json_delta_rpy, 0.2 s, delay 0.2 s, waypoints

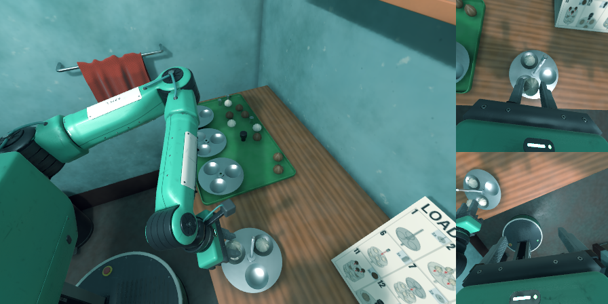R 451 -219 302, 0 0 -100, 0 -100 0, 110. L 537 3 137, 53 6 -85, 10 -100 -1, 33. Base. Camera 517 -195 706, 7 66 -74, 99 -16 -4

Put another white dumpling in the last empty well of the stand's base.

{"right": {"position": {"x": 0.2, "y": 0.4, "z": 0.1}, "rotation": {"roll": 0.0, "pitch": -0.1, "yaw": 0.0}}, "left": {"position": {"x": 23.7, "y": -58.1, "z": -39.3}, "rotation": {"roll": -0.1, "pitch": 0.2, "yaw": 4.2}, "grip": 0.29}, "base": {"forward": 0.0, "left": -0.1, "turn_left": 0.0}}
